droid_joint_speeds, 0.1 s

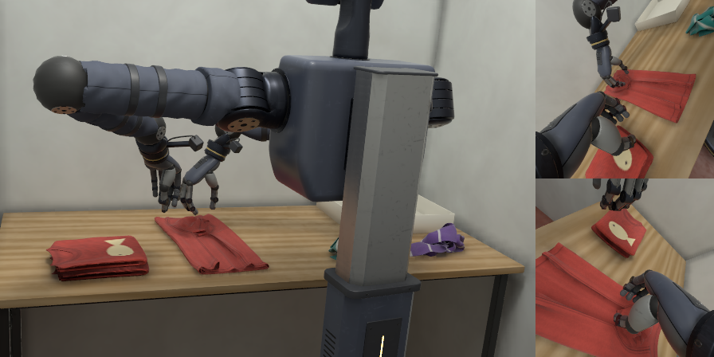R joints 71 1 -88 73 79 -62 -19, 484 140 104, -1 -20 -98, 3 98 -20, 34, tips 15 23 124, 21 72 125, 4 71 125, -12 72 121, -28 74 109. L joints 55 100 -81 143 59 -35 21, 328 282 168, 0 0 -100, -82 57 0, 34, tips 15 -23 124, 21 -72 126, 4 -71 126, -13 -72 122, -28 -74 109. Torso joints 730. Base. Camera -1074 692 610, 88 -41 -24, -41 -91 7

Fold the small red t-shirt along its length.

[-0.08, 0.44, -0.05, 0.75, -0.41, 0.17, 0.78, 0.63, 0.000, 0.000, 0.000, 0.000, 0.000, 0.000, 0.000, 0.000, 0.000, 0.000, 0.000, 0.000, 0.000, 0.000, 0.000, -0.06, -0.17, -0.11, -0.06, -0.34, 0.02, 0.25, 0.63, 0.000, 0.000, 0.000, 0.000, 0.000, 0.000, 0.000, 0.000, 0.000, 0.000, 0.000, 0.000, 0.000, 0.000, 0.000, 0.000, 0.000, 0.000, 0.00]
